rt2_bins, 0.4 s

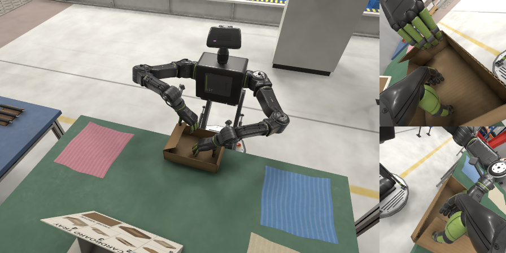R 436 -73 102, 0 -18 -98, -1 98 -18, 47, tips 15 5 124, 21 66 125, 4 67 125, -12 67 122, -28 71 110. L 511 45 17, 1 0 -100, 0 100 0, 67, tips 15 -5 124, 21 -87 125, 4 -87 124, -13 -89 122, -27 -90 109. Base. Camera 1233 219 1014, -64 -23 -73, -32 95 -2

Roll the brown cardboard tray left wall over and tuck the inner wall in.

0 129 125 122 145 128 128 157 129 136 128 128 130 127 128 131 128 128 129 128 128 128 128 128 128 128 128 128 128 80 128 128 128 128 128 128 128 128 128 128 128 128 128 128 128 128 128 128
